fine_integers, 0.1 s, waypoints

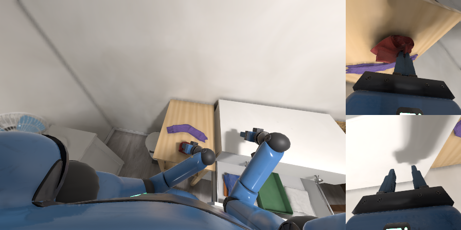R 507 -342 456, 59 0 -81, 1 100 0, 44. L 417 1 347, 47 47 -75, -16 87 46, 4. Base. Head 11 52. Camera 104 15 1054, 61 12 -78, 20 -98 0
50706,-34240,45642,108,25143,-29,4354,41722,68,34700,-419,25391,6792,379,0,0,0,2000,9003

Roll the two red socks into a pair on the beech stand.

50680,-34227,45677,180,25158,4,4354,42004,-1424,34936,175,25745,6226,568,65,54,-1,2083,9009
